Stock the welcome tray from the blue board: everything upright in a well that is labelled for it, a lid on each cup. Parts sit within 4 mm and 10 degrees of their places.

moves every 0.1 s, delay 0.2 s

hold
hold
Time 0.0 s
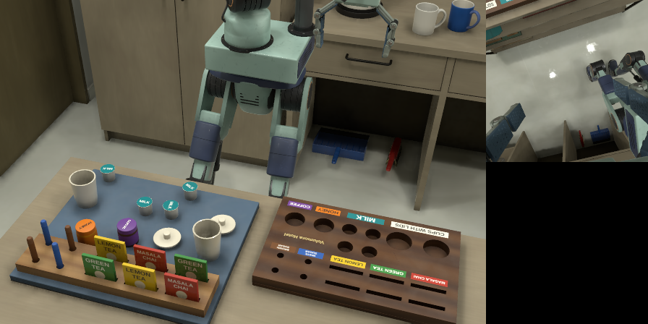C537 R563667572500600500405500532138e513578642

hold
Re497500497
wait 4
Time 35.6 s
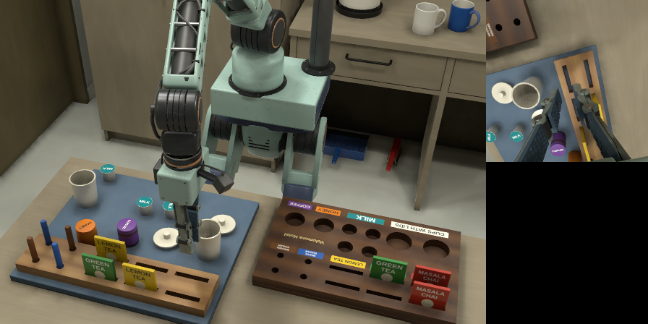C537 R473704460500600500470500404023e483603541

R448502500
R450503500
R455504499
R463506499
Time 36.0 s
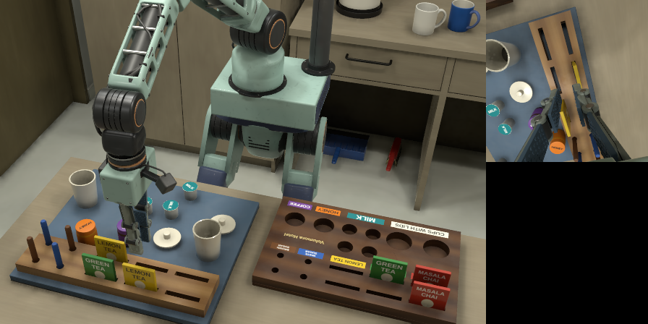C537 R450705460500600500470500404023e474609541

R473507500
R483507500
R491505500
R496503500
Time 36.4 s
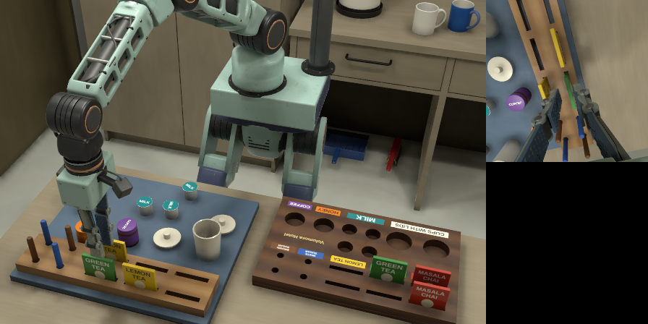C537 R433707460500600500470500404023e466618538

hold
hold
hold
R502506500
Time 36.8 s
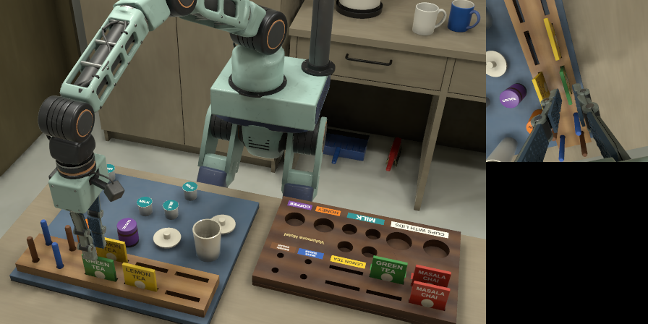C537 R431709460500600500470500405023e466618538

R502513500
R501519500
R501520500
R501516500
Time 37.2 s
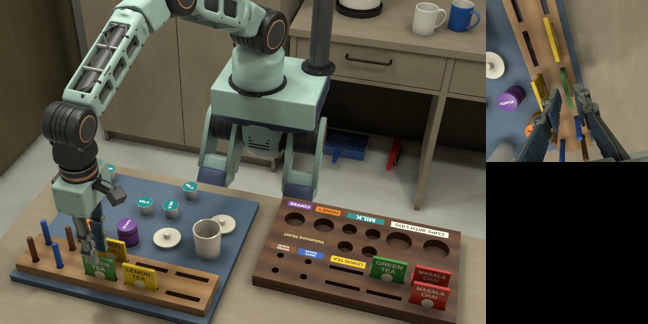C537 R431713460500600500470500404023e465619538

R500511499
hold
R500502500
hold
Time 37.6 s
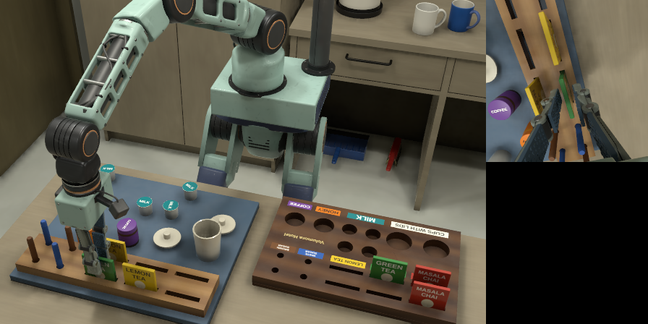C537 R432719460500600500470500404023e465621537

hold
R500500500500500500484
hold
hold
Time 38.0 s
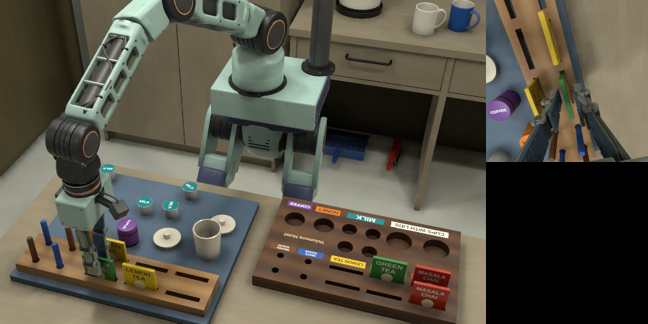C537 R432719460500600500470500404023e465621537

hold
R500499500
R500492500
R500484500
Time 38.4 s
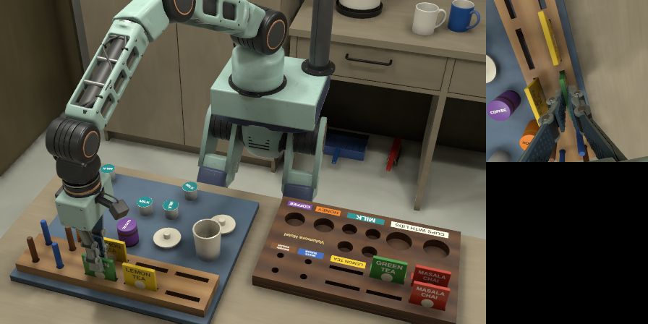C537 R432719460500600500470500404007e465621537

R500475500
R501469500
R507461500
R515456499
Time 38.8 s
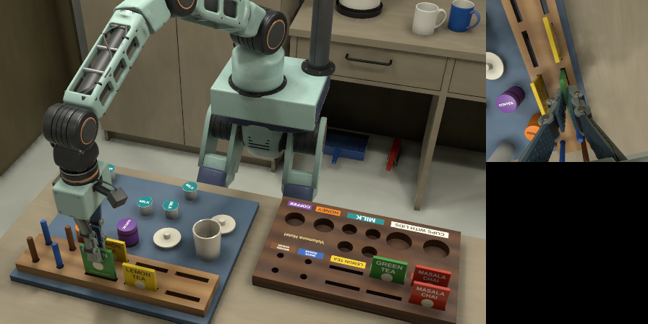C537 R432711460499600500470500405007e465619538

R530466498
R544480497
R553492496
R555498496
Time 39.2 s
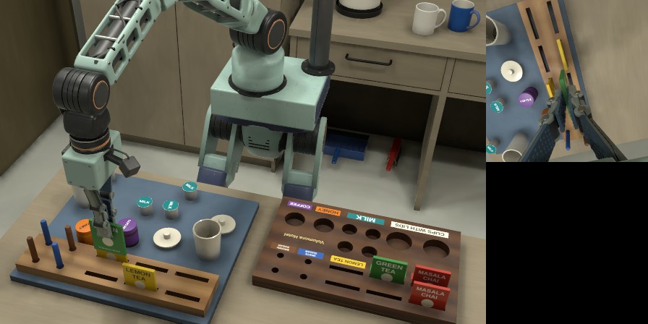C537 R441695459499600500470500405007e471611541

R554500496
R554500496
R555500496
R556500496
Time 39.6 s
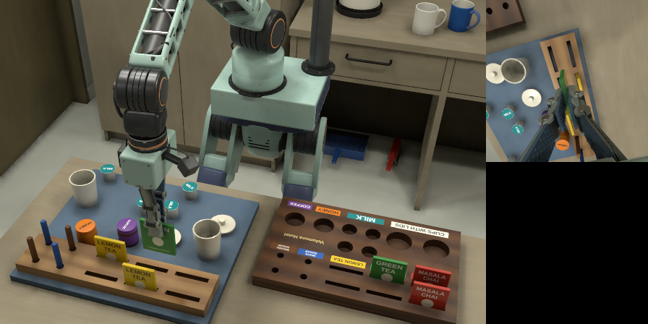C537 R465694457499600500470499405007e481604542

R554500496
R555500497501500499500
R555500496
R555501496500500499500
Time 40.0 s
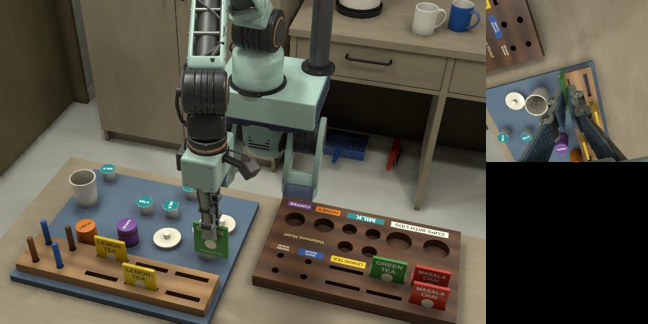C537 R489694455499600500470500405007e490601541

R555501496
R555501497
R554503496
R554504496
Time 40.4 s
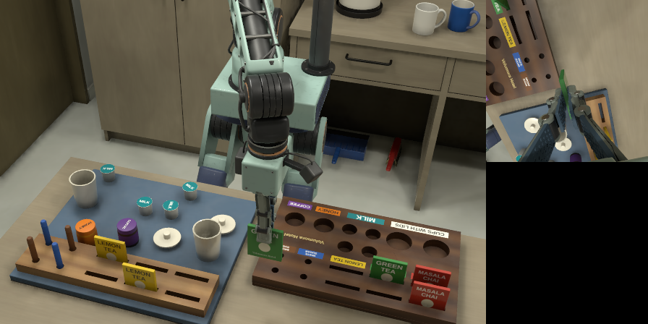C537 R514694453500600500470500405007e500601538

R555506496
R553507496
R553510496
R551513496
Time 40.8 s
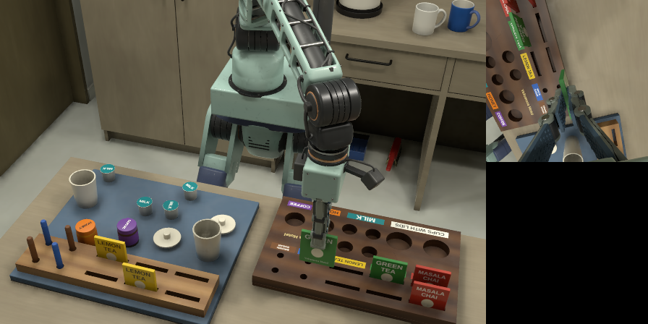C537 R538696451500600500470500405007e510605533

R549518496500500499500
R544523496
R532525497
R520525499
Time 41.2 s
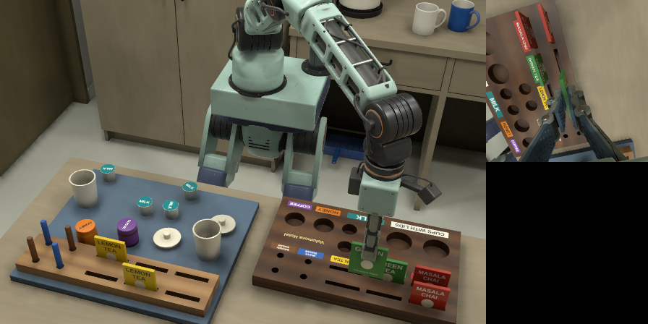C537 R560703449500600500470500405007e522613528

R510520499
R504514500
R500507500
hold
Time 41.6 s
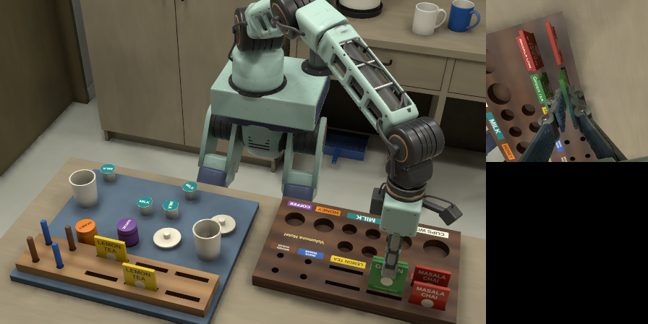C537 R568713449500600500470500405007e528620524

hold
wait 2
R501500500
R501502500500500501500
R501504500
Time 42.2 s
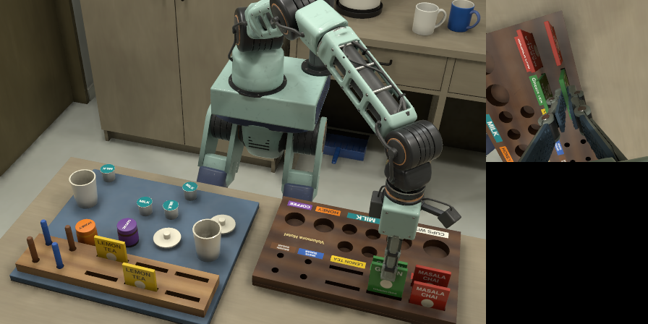C537 R568714449500600500470500405007e528620524

R500505500500500501500
R500505500
R500506500
R500506500
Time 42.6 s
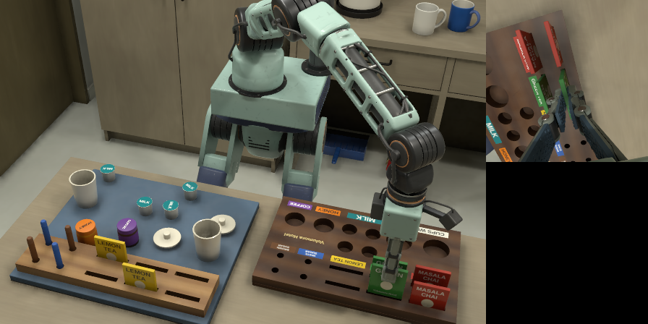C537 R568715449499600500470500405007e529621524

R500506500
R500506500
R500506501
R500505501
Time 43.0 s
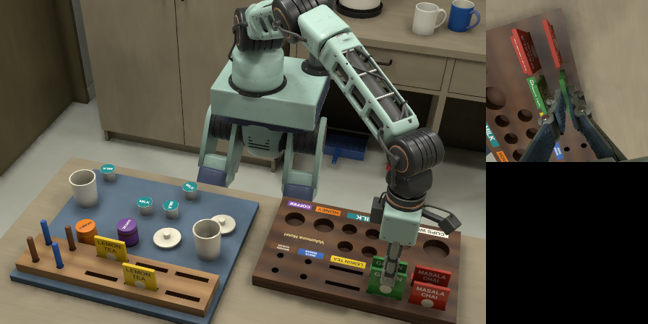C537 R568718449499600500470500405007e529622523

R500505500
R500504499
hold
hold
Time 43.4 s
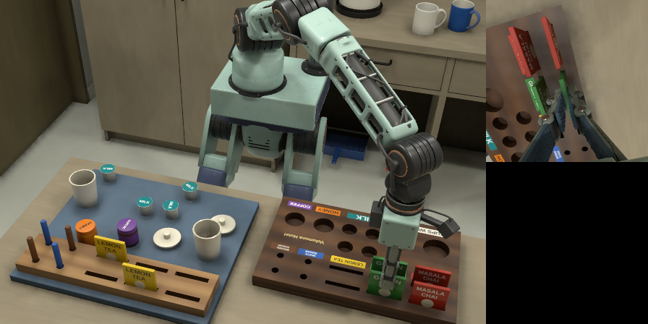C537 R568720449499600500470500405007e529623523

R500501500500500500512
hold
hold
hold
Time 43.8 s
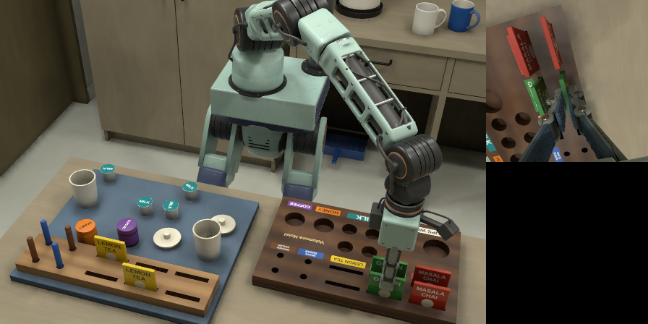C537 R568721449499600500470500405012e529623523

R500497500
R500490500
R498482500
R488475501
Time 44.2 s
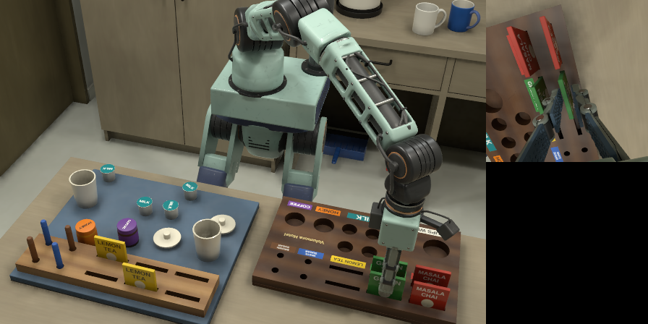C537 R568720449499600500470500405019e529623523

R475474501
R461480501
R452487501500500500500
R448492502
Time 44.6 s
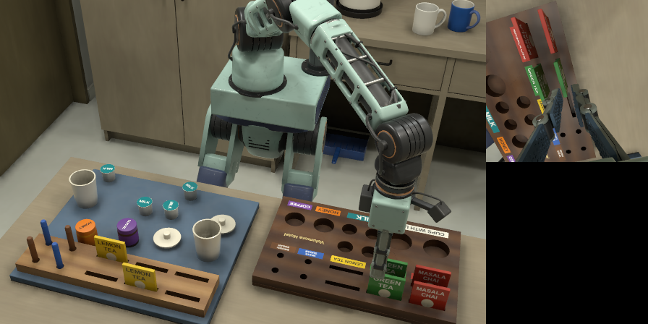C537 R561710449499600500470499405019e526617525

R448494502
R448495502
R448496501
R448497502e472494507
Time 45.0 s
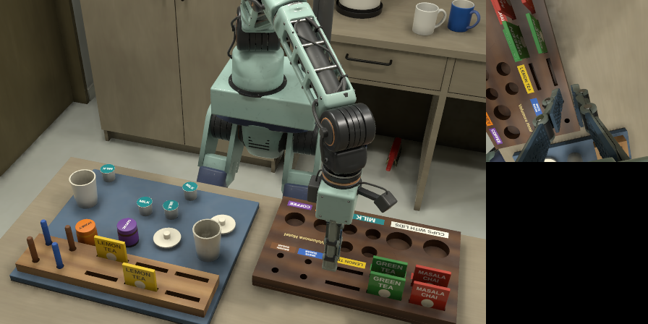C537 R538706450499600499470499405019e514609530

R447498502
R447498501500500500500
R448499501
R448499502
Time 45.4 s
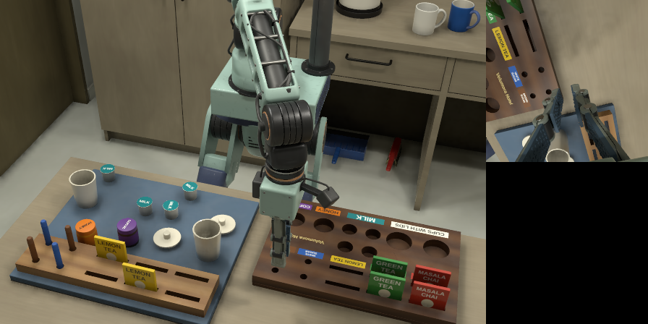C537 R515705451500600500470500405019e502606533

R447499502
R448500501
R448501501
R449501502500500500500
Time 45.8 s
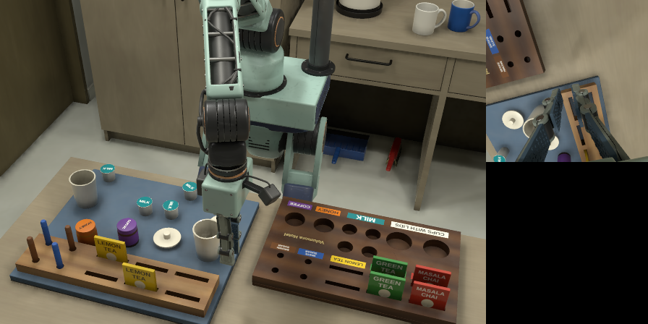C537 R489704452500600500470500405019e489606536

R448501502
R450503502
R453504501
R461506501
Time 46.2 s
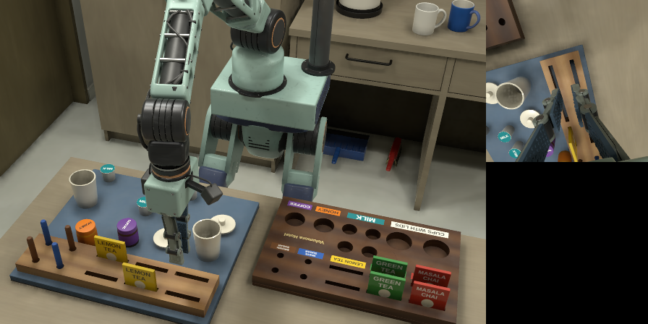C537 R466705453500600500470500405019e480610537

R470507501
R481507500
R490506500
R496504500
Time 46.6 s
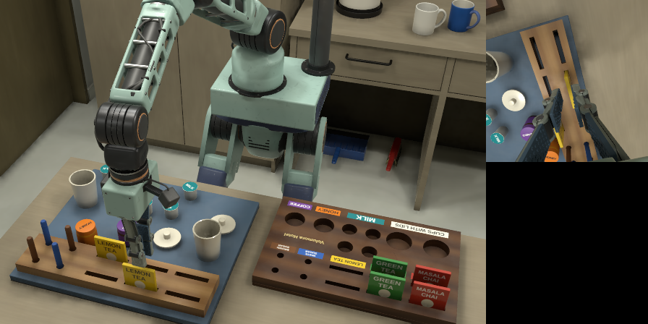C537 R453708454500600500470500404019e475613536

hold
hold
R501501500500500500504
R501507500
R501513499
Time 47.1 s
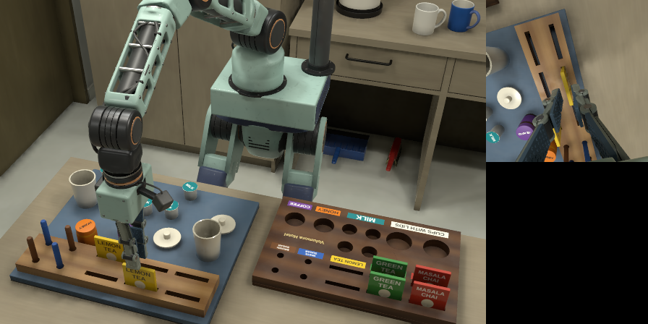C537 R452709454500600500470500405019e474615536

R500517499
R500518500
R500516500
R500511500
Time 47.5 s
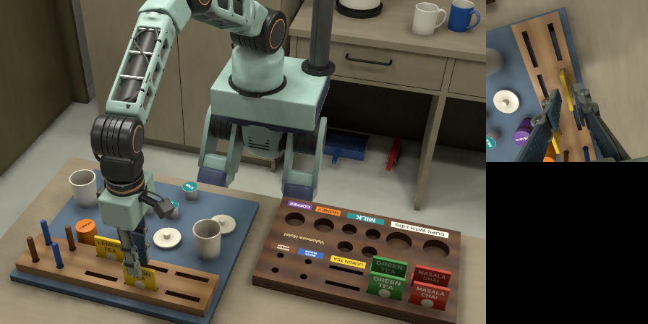C537 R452714454500600500470500405023e473617535

R500506500
hold
hold
hold
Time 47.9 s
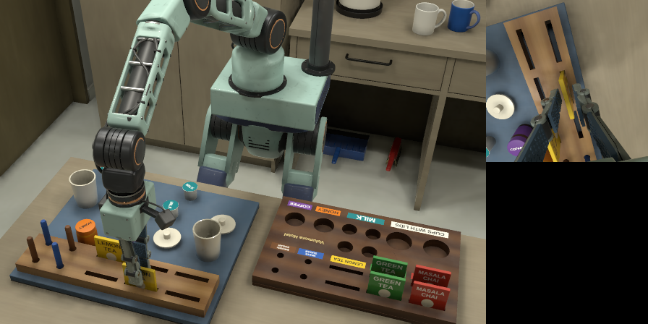C537 R452719454500600500470500404023e473618534

hold
R500500500500501500484
hold
R500500500500500500500
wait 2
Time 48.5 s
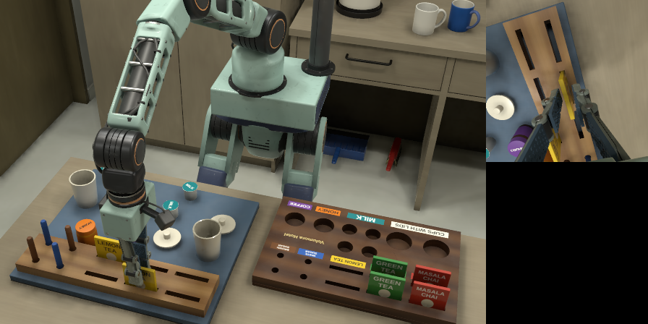C537 R452719454500600500469500405017e473618534

hold
R500498500
R500493500
R501486500
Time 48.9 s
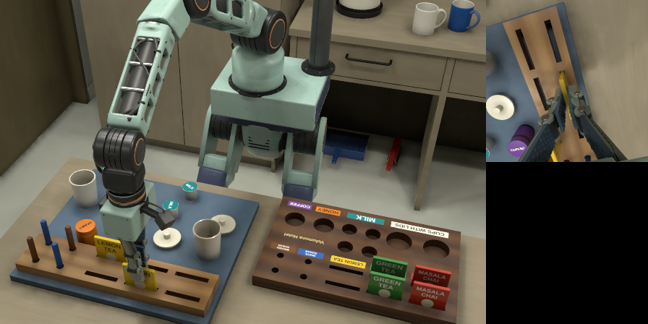C537 R452719454500600500470500405007e473618534

R504480500
R510477500
R525482501
R540487501
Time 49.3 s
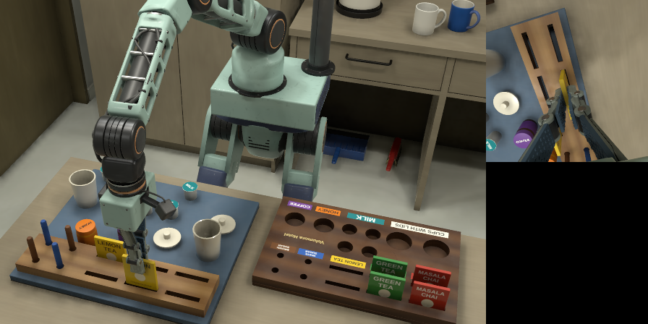C537 R453712454500600500470500405007e474616535

R550491501
R552494501
R551497501
R552498501
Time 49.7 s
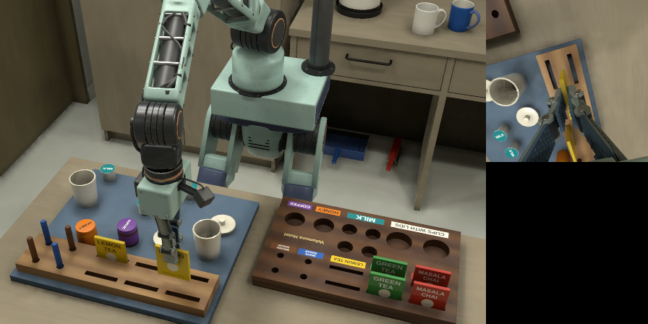C537 R474707454500600500470500405007e483608537

R552499501
R551499501
R551500501
R552500501
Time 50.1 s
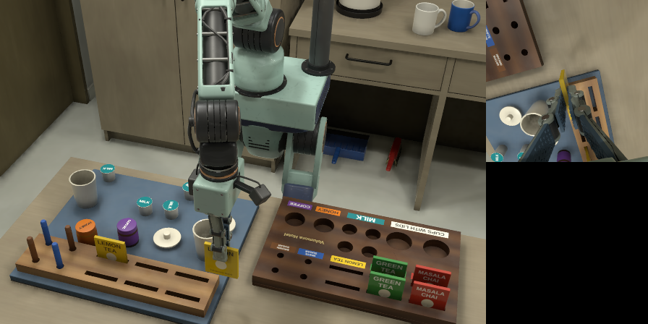C537 R494706454500600500470500405007e490605537

R552500501
R552501501
R551503501
R551504501
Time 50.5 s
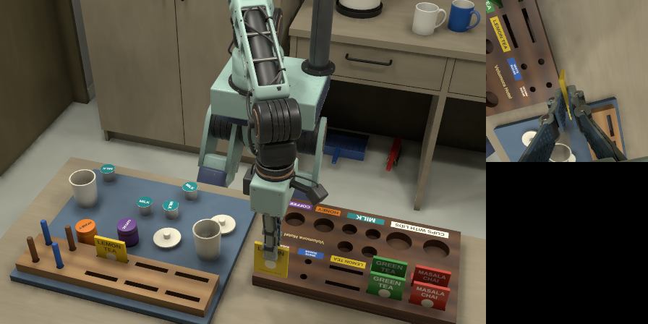C537 R517706454500600500470500405007e500604535

R549506501
R545508501500500499500
R536510501
R527511501
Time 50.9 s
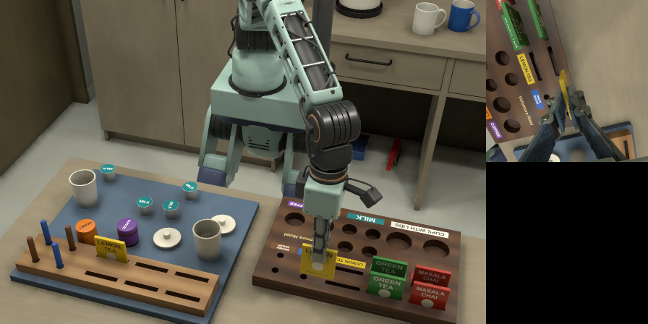C537 R541709454500600500470500405007e512607532

R517511500
R508509500
R502505500
hold
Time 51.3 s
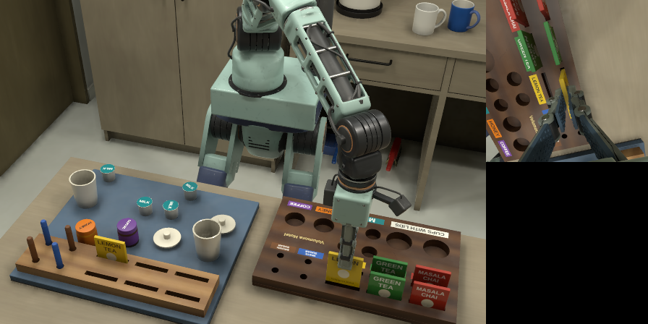C537 R549713455500600500470500405007e516609530

hold
R500500500
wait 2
R500501500
R500502501500499501500
R499504501
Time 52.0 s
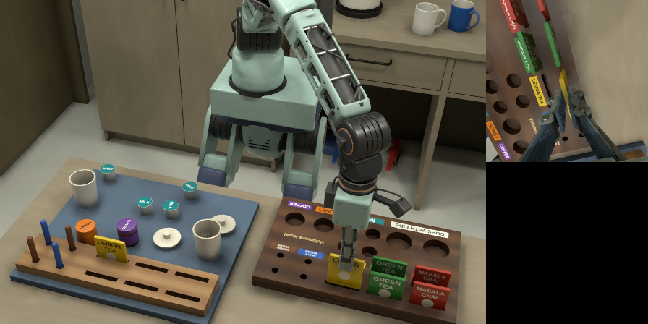C537 R549714455500600500470500405007e516610529

R500505500
R500506500
R500505500
R500505500
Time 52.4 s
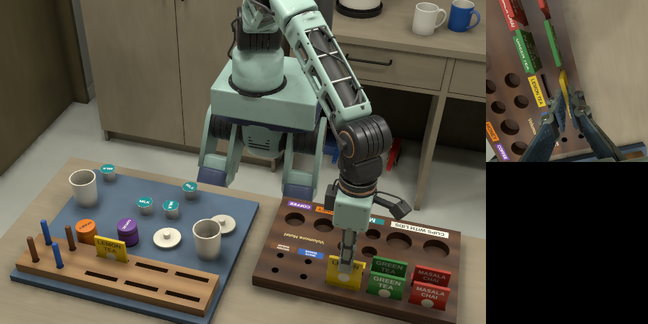C537 R549716455500600500471499404007e517610529

R500506500
R500506500
R500505500
R500506500
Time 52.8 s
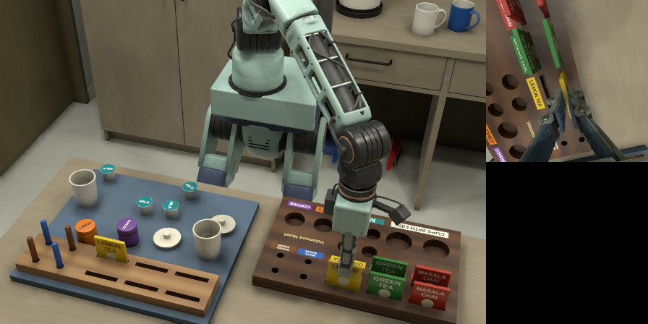C537 R549718455499600500471500404007e517611528

R500506500
R500505500
R500500500
R500500501
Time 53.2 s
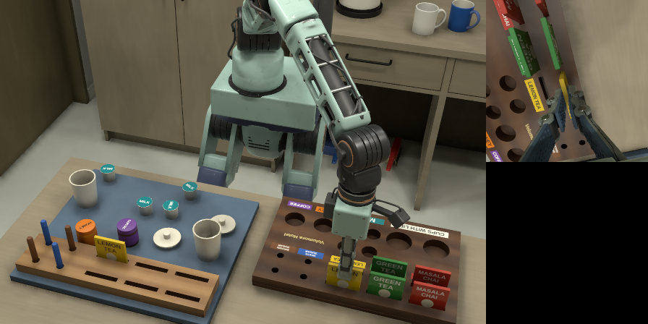C537 R549720455500600499471499404007e517612528

hold
hold
hold
hold
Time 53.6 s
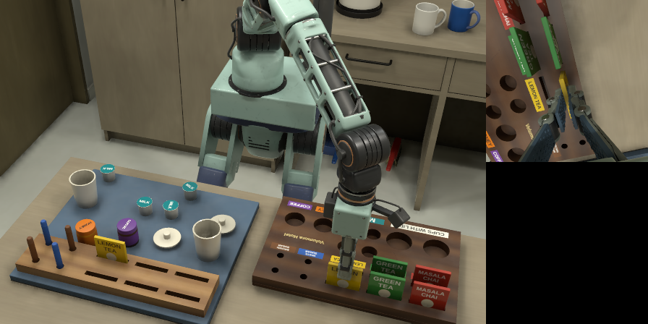C537 R549720455500600499471499404007e517612528

hold
R500502500
R500503500
R500504500
hold
R500500500
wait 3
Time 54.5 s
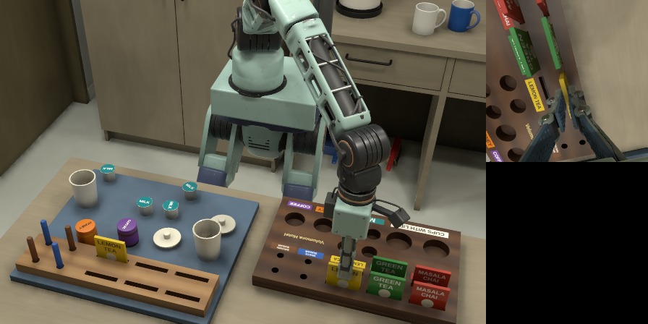C537 R549720455499600500471499404007e517612528

hold
hold
R500501500500500500516
hold
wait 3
